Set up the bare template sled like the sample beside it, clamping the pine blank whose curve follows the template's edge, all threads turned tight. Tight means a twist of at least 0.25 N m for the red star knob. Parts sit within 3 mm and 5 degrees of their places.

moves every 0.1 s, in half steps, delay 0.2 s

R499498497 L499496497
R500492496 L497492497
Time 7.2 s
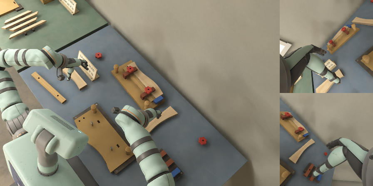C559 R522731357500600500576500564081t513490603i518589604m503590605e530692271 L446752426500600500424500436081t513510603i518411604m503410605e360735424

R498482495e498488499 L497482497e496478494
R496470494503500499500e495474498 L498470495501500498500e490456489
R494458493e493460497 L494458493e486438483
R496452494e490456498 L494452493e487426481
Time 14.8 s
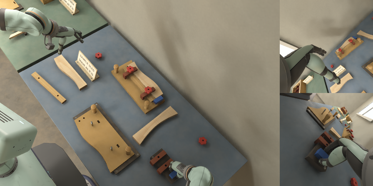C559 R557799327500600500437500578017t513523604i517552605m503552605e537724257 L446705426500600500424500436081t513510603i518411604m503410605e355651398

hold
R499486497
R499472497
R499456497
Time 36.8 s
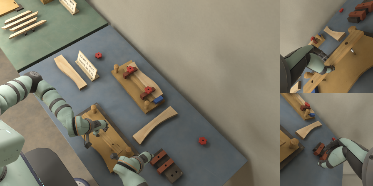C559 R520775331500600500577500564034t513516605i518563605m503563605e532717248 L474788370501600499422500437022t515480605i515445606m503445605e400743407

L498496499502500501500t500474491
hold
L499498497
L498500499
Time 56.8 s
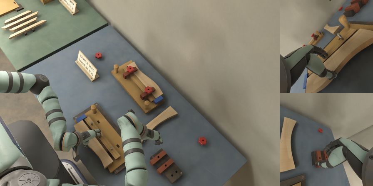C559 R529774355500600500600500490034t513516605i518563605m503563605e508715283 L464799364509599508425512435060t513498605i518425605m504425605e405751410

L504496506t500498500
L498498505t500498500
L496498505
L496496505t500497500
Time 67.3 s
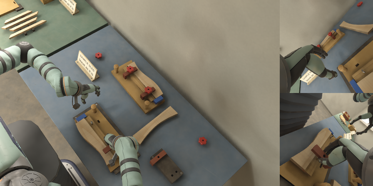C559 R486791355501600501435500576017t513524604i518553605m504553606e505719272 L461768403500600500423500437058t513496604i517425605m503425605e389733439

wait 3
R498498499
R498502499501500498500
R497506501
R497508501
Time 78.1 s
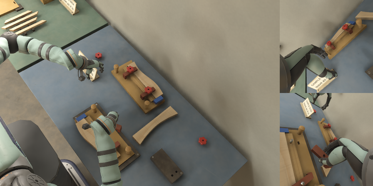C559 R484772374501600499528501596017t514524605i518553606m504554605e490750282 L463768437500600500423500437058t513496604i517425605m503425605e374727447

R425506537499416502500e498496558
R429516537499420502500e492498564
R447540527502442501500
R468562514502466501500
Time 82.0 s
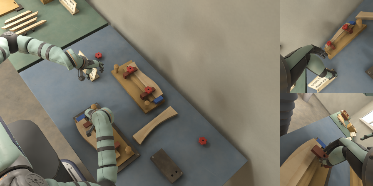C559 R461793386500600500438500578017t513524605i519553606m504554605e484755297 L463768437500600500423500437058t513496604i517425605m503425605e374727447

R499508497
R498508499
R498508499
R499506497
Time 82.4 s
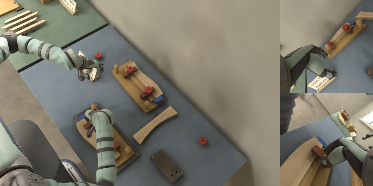C559 R461795386500600501438499578017t513524605i519553606m504554605e482756296 L463768437500600500423500437058t513496604i517425605m503425605e374727447

R499506497
R498506499
hold
hold
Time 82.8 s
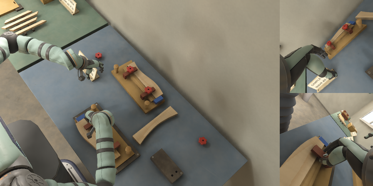C559 R461797386500600501438499578017t513524605i519553606m504554605e482757296 L463768437500600500423500437058t513496604i517425605m503425605e374727447

R499498497t501515495i499490497m500495498 L499476497
Rt500505499i499497499m500498499 L499452497
R501496498t500499500i500501500m500501500 L498426499
R501494498t500499500i500501500 L498410499
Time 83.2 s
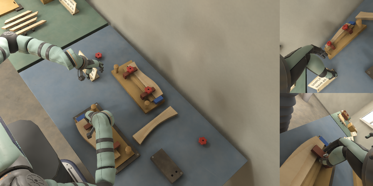C559 R461797386500600501438499578017t513524605i518553605m504554605e482757296 L463766437500600500423500437058t513496604i517425605m503425605e374726447

R499482497t500498500i501502500m500502500 L499420497
R499466497t500498500i500502500m500503500 L499442497
R498448499t500495500i500506500m500506500e515488506 L499468497
R498434499t500494500i500507500m500506500
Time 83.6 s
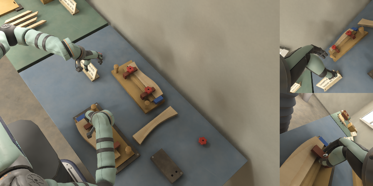C559 R461795386500600501438499578022t513522605i519556606m503556605e483756296 L463749437500600500423500437058t513496604i517425605m503425605e376715450

R501416498i500506500
R501402498i499503500
R499398497t500499500
R498396499e535446524
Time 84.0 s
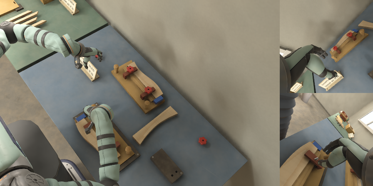C559 R461782386500600501438499579033t513517605i519562606m503562605e488751298 L463746437500600500423500437058t513496604i517425605m503425605e376715450

R498396499e533442525
R498398499e531438524
R499418497e524446519
R499442497e516462514
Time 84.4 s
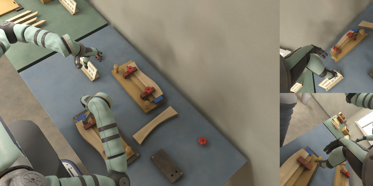C559 R461757386500600501438499579034t513516605i517563606m503562605e498735304 L463746437500600500423500437058t513496604i517425605m503425605e376715450

R499468497
hold
hold
L499496497
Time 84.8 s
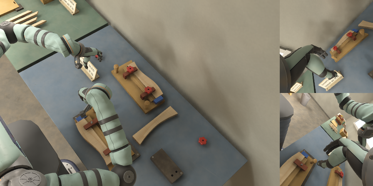C559 R461746386500600501438499578034t513516605i517563606m503562605e500730305 L463746437500600500423500437058t513496604i517425605m503425605e376715450

B500499500
B502492501
B504479502
B507464503
B510453504
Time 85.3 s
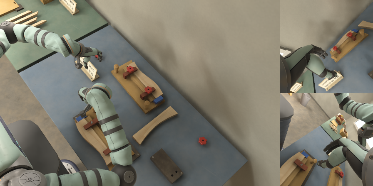C559 R461746386500600501438499578034t513516605i517563606m503562605e501730305 L463746437500600500423500437058t513496604i517425605m503425605e377715450

B511447505
B511446505
B510450505
B509459504
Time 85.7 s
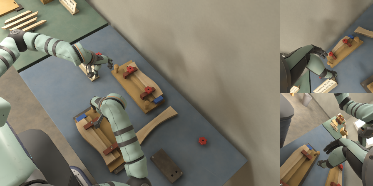C559 R477747373499600501437499578034t513516605i517563606m503562605e517730293 L478746424500600500423500436058t513496604i517425605m503425605e392715437

B506472503
B503487501
hold
hold
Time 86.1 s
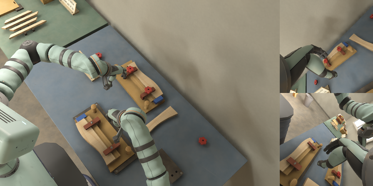C559 R491747362499600502436498577034t513516605i517563606m503562605e531730284 L492746413499600501424500435058t513496604i517425605m503425605e403715425

hold
hold
hold
hold
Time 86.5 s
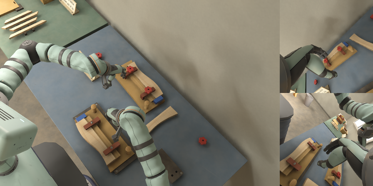C559 R490746363500600501436499577034t513516605i517563606m503562605e532730283 L491746414500600500424500435058t513496604i517425605m503425605e405715425

hold
hold
hold
hold
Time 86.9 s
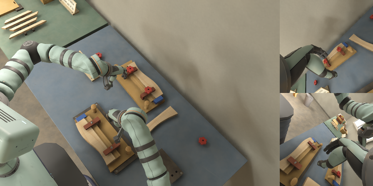C559 R491747362499600501436499577034t513516605i517563606m503562605e532730283 L492746413500600500424500435058t513496604i517425605m503425605e405715425

R499504497e507494499 L499504497
R501516498e517490496 L502516496e503512503
R501530498e523498497 L501530498e504522506
R501542498e523512497 L500542500e505534509
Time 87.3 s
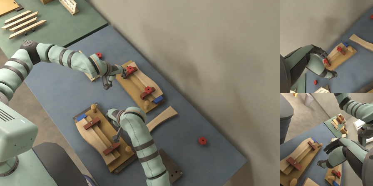C559 R490747363500600501436499577034t513516605i517563606m503562605e532730283 L491747414500600500424500435058t513496604i517425605m503425605e405715425

R501550498499500502500e521522498 L500552500e505544509
R500546500e517524501 L498548499e505542509
R498540499e515526505 L499538497500500500500e505538509
R497540497e514528504 L499538497e507538510
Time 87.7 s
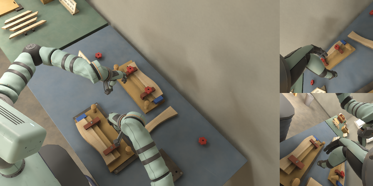C559 R491757363499600501436499577034t513516605i517563606m503562605e537732282 L492757414500600500424500435058t513496604i517425605m503425605e405722427

R497538497e515528505 L499538497e507538510
R499538497e515528505 L499538497e507538510
R499534497e515528506 L498536499e507536510
R499532497e515528506 L498532499e506534511
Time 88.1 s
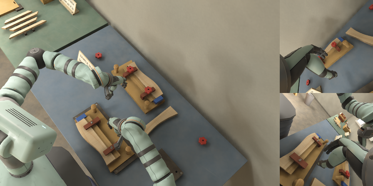C559 R491767363499600501436499577034t513516605i517563606m503562605e540738283 L492767414500600500424500435058t513496604i517425605m503425605e406731429

R499536497e516526507 L497532497e508534512
R499534497e518524508 L497532497e508532512
R499522497e518516510 L499522497e510526513
R497508497501500498500e514502508 L499506497e507512510
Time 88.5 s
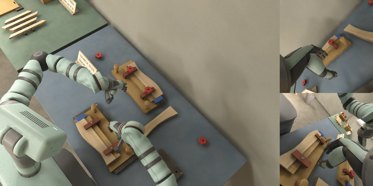C559 R491776363499600501436499577034t513516605i517563606m503562605e544744284 L492776414500600500424500435058t513496604i517425605m503425605e407739431

Re505494502 L497496497e503500503
hold
hold
hold
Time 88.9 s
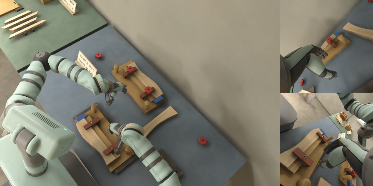C559 R491779363500600501436499577034t513516605i517563606m503562605e547744285 L492778414500600500424500435058t513496604i517425605m503425605e408741434

R500500500
Lt500501500i500499500m500501500
Lt500504500i499496500m500511497
Lt500509500i497491500m501529483
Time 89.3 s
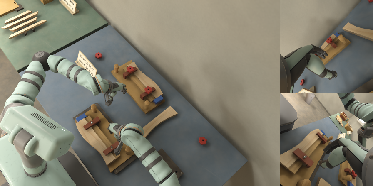C559 R491779362500600501436499577034t513516605i517563606m503562605e547744285 L491779413500600500424500435058t513496604i517425605m503425605e408741433

Lt500512500i496488499m502534468
Lt500511499i496490498m502526465
hold
hold
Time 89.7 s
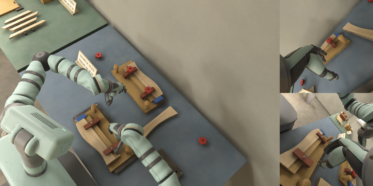C559 R491779362500600501436499577034t513516605i517563606m503562605e547744285 L491779413500600500424500435057t512504604i515416605m504452590e408741433

Lm500501494
Lm500500495
L493498510500498500500t500495501i500506501
L485498535500494500500t500490501i500511501
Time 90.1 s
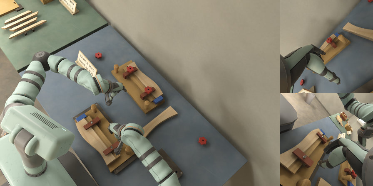C559 R491779362500600501436499577034t513516605i517563606m503562605e547744285 L491779414500600500424500435059t512510603i513413604m505464565e408741433

L474498565501490498500t500492501i500511500
L462498591501488498500t500494500i500506499
L456498605500486500500t500495500i500500499
L456498610500484500500t500495500i500499500
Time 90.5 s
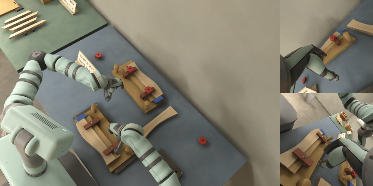C559 R491779362500600501436499577034t513516605i517563606m503562605e547744285 L489779422500600500427500432046t513502605i513424606m505463562e402741434

L456498610502484501500t500496500i500505500
L456496610502484501500t500499500i500501500
L456496610502484501500t500496500i500504500
L456498610503484499500t500499500i500498500
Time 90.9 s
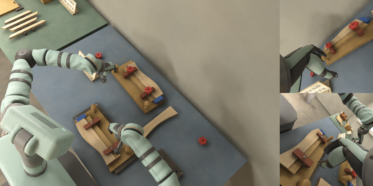C559 R491779362500600501436499577034t513516605i517563606m503562605e547744285 L478779449500600500436500423039t513497604i513427605m505463562e387737434

L456498610501484498500t501500500i500498500
L456498610500482500500t500501500
L458506606502482501500t500501500
L459520602502484501500
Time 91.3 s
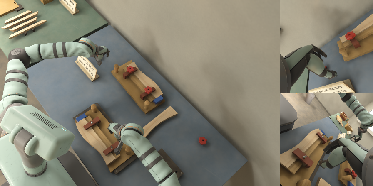C559 R491779362500600501436499577034t513516605i517563606m503562605e547744285 L469779471500600499445500417038t513495605i513426605m505463562e383737433

L467538584502488501500
L480556550503492499500
L493560521
L498550504
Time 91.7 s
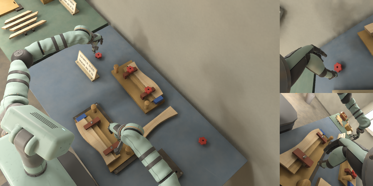C559 R491779363500600501436499577034t513516605i517563606m503562605e547744285 L460784494500600499455499411039t513496605i513425605m505463562e386740433

L500530496
L500510496
hold
L502496496
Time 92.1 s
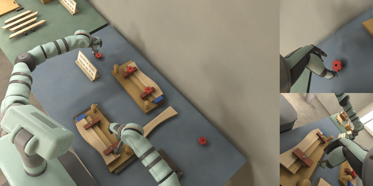C559 R491779363500600501436499577034t513516605i517563606m503562605e547744285 L459795497500600500456500410039t513496605i513425605m505463562e388745433

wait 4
L500496496
L501494494
hold
hold
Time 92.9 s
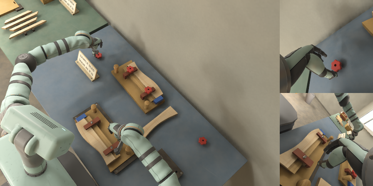C559 R491779363500600501436499577034t513516605i517563606m503562605e547744285 L460796497500600500456500410039t513496605i513425605m505463562e388746433

hold
L500504496500504500500t500496500i500505500
L501512494500508500500
L501518494502508501500t500496500i500505500
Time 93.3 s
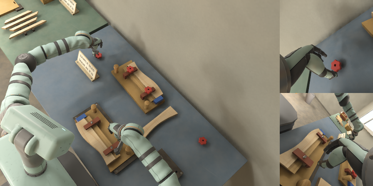C559 R491779363500600501436499577034t513516605i517563606m503562605e547744285 L460796496500600500456500410039t513496605i513425605m505463562e388745433

L501520494502506501500t500496500i500505500
L500520496500506500500i500505500
L500518496t500497500i500505500
L500514496t500496500i500505500
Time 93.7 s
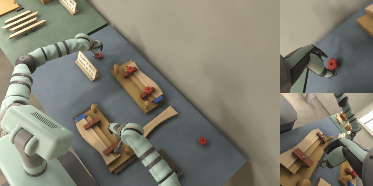C559 R491779363500600501436499577034t513516605i517563606m503562605e547744285 L460801496500600500451500413031t513491605i513432605m505463562e387748433

L499510497t500496500i500505500
Lt500496500i500505500
L499498497t500499500i500501500
Lt500495499i501505499
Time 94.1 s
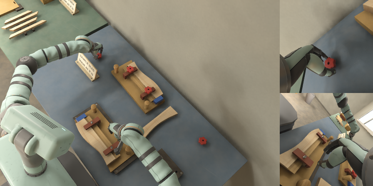C559 R491779363500600501436499577034t513516605i517563606m503562605e547744285 L460804496500600500450500413025t513488605i513437605m505463562e388750432

Lt500489499i501511498m500500497
Lt501485497i502515496
hold
Lt501486498i501513497m500500497
Lt501491499i501508499
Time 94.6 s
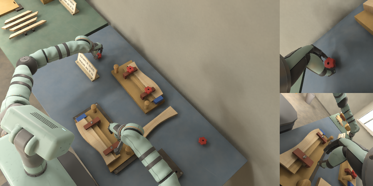C559 R491779363500600501436499577034t513516605i517563606m503562605e547744285 L460804496500600500450500413022t513486604i513439605m505463559e388750432

Lt500493499i500506499m500500497
Lt501493499m500500497
L499492497
L499478497
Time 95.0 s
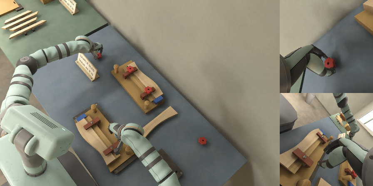C559 R491779363500600501436499577034t513516605i517563606m503562605e547744285 L460804496500600500450500413023t513487604i513439605m505463557e388750432

L500458496
L500438496
L500418491499504502500
L500400474500514500500
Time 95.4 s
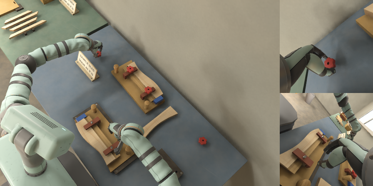C559 R491779363500600501436499577034t513516605i517563606m503562605e547744285 L460797496500600500450500413023t513487604i512439605m505463555e387746433

L500396454500528500500e471446501
L500426419500550500500t500491499i501509499m500499499e455456493
L499462388500570500500t500489499i502511498
L499484377498578499500t500488499i502512498m500499498
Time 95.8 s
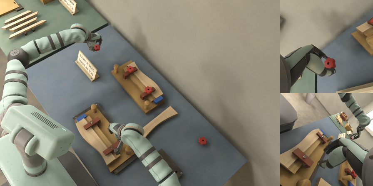C559 R491779363500600501436499577034t513516605i517563606m503562605e547745285 L460778486500600501432500427023t513487604i512439605m505463555e379736432

L499494373497580501500t500486498i502513497
L502498372497582501500t501485497i502515496
L502498372497582501500t501484497
L502498372497582501500
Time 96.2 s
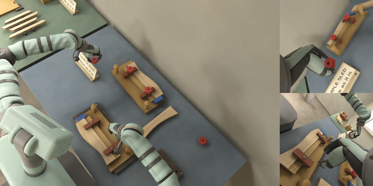C559 R490779363500600501436499577034t513516605i517563606m503562605e547744285 L460776459500600501403500478023t513486605i513439605m505462553e369732429

L502498372496582500500
L500498371496582500500
L500498371497582501500
L502498372497580501500
